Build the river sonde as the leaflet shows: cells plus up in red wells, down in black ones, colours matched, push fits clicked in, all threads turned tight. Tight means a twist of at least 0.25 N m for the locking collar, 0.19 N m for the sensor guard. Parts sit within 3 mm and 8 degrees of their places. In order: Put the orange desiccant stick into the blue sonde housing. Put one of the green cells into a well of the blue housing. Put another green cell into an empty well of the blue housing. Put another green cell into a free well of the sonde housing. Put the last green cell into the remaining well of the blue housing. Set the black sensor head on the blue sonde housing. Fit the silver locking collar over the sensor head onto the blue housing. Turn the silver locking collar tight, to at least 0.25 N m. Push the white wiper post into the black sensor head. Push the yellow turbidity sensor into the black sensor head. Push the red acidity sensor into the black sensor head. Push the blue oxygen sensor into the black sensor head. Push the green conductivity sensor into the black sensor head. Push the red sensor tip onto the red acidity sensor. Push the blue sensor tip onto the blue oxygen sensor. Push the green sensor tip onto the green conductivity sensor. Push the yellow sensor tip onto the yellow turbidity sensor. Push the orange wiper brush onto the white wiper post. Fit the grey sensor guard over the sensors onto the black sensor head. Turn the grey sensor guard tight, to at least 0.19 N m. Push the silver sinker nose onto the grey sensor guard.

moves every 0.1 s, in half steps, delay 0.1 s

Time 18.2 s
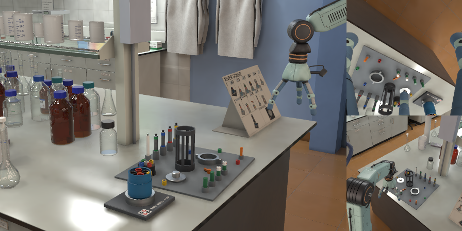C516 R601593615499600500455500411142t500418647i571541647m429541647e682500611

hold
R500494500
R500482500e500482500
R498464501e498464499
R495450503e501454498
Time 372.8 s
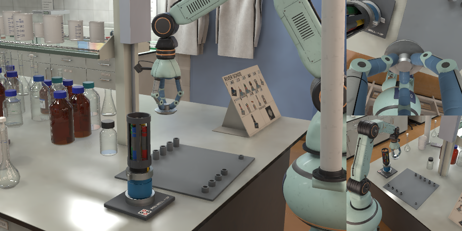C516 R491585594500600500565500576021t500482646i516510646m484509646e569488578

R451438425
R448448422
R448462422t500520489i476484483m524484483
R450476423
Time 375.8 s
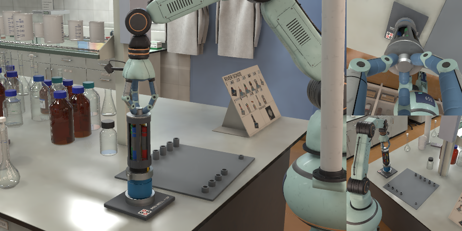C516 R473582565498600499565502576021t500481646i516510645m484509645e557495568

hold
R500490500499500502500
hold
hold
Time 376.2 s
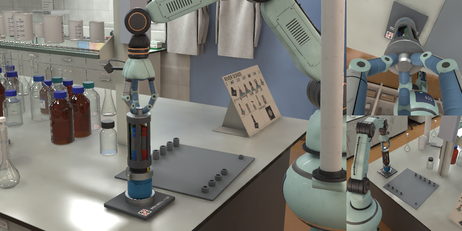C516 R473582565498600499565502576022t500481646i516510646m484509646e557495568

R499494502t500516493i481488489m520488488
R499496502t500505498i493496497m507496497
R500498500t500499500i501500500m499500500
R500496500t500497500i503502500m498502500
R500486500t500496499i504502499m497502499
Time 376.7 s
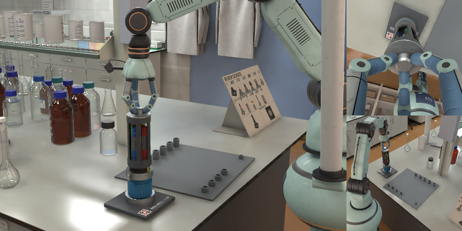C516 R473582565498600499565502576024t500480647i517511646m483510647e557495568

R500476500
R500464500i502501500m498501500
R500452500t500494501i505503501m494504501
R500444500t500486501i512506501m487507501
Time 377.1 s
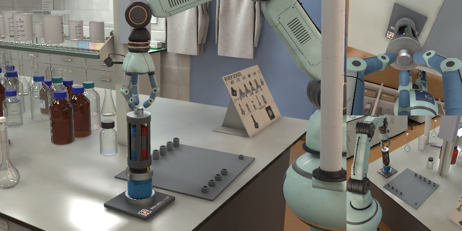C516 R473576565497600499565503576031t500476646i521513646m480511646e558494568

R500442500
R500452500i508504500
R500470500
R500486500m499501500
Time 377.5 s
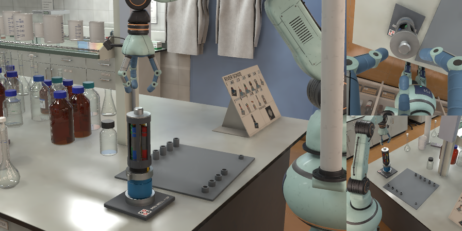C516 R473565565497600499565503576057t500463647i531518647m468518647e560492568

hold
hold
hold
hold
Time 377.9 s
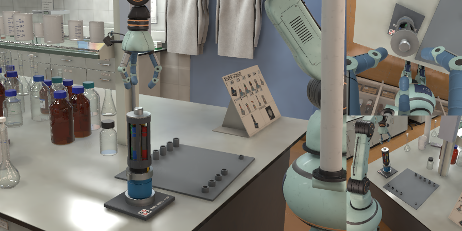C516 R473563565497600499565502576059t500462647i533519646m468519647e560492568

hold
hold
hold
hold
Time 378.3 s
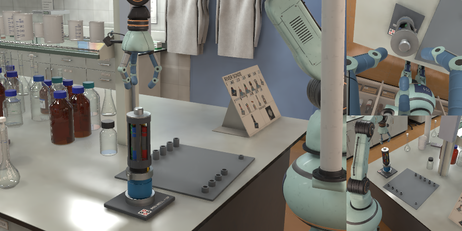C516 R473563565498600499565502576059t500462647i533519646m468519647e560492568

hold
hold
hold
hold
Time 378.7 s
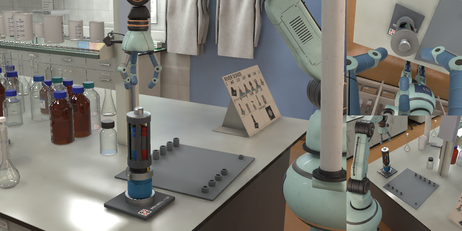C516 R473563565498600499565502576059t500462647i533519646m468519647e560492568

done
